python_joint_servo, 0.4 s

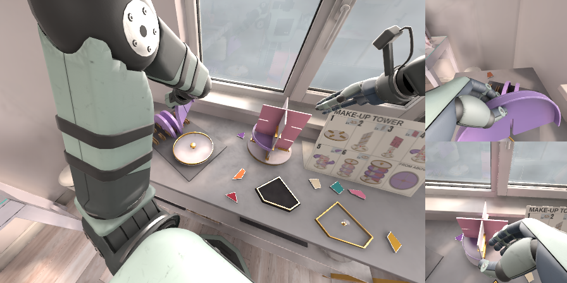R joints 137 23 73 79 59 -31 8, 543 -19 393, -16 64 -75, 94 -13 -32, 26, tips 13 21 104, 18 58 105, 3 60 105, -10 59 102. L joints 160 0 -11 118 40 -15 110, 463 445 275, 63 26 -73, 53 -83 16, 0, tips 14 -39 103, 19 -51 103, 4 -51 105, -11 -53 102. Torso joints 674. Base. Head 34 50. Camera 118 43 622, 53 36 -77, 56 -83 0
right.servo_j([2.388, 0.396, 1.274, 1.381, 1.029, -0.540, 0.145])
right.gripper.move(0.026)
right.move_thumb(0.013, 0.021, 0.104)
right.move_index(0.018, 0.058, 0.105)
right.move_middle(0.003, 0.060, 0.105)
right.move_ring(-0.010, 0.059, 0.102)
left.servo_j([2.794, 0.004, -0.186, 2.058, 0.702, -0.255, 1.924])
left.gripper.move(0.000)
left.move_thumb(0.014, -0.039, 0.103)
left.move_index(0.019, -0.051, 0.103)
left.move_middle(0.004, -0.051, 0.105)
left.move_ring(-0.011, -0.053, 0.102)
torso.move(0.674)
base.move(0.000, 0.000, 0.000)
head.move(0.598, 0.872)

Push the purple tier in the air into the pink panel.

right.servo_j([2.290, 0.238, 1.304, 1.151, 0.966, -0.624, 0.218])
right.move_thumb(0.013, 0.020, 0.104)
right.move_index(0.018, 0.059, 0.105)
right.move_middle(0.003, 0.059, 0.105)
left.servo_j([2.963, 0.016, -0.203, 2.132, 0.416, -0.149, 1.675])
left.move_thumb(0.016, -0.051, 0.097)
left.move_index(0.018, -0.043, 0.100)
left.move_middle(0.004, -0.046, 0.103)
